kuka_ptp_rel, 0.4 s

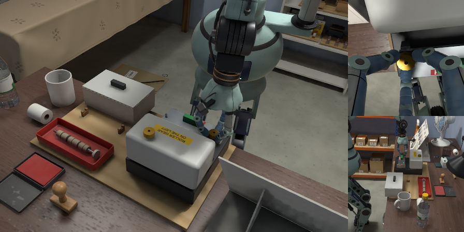R joints -4 28 119 -5 19 147, 425 24 118, 9 -1 -100, -75 -66 -6, 21, tips 0 -18 146, 16 9 147, -16 9 146. Torso joints 273. Base. Camera 997 74 648, -73 -20 -65, -30 95 5

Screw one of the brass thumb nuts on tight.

PTP_REL {A1 0.15, A2 0.08, A3 -0.20, A4 0.85, A5 0.30, A6 16.15}
GRIP(6.1)
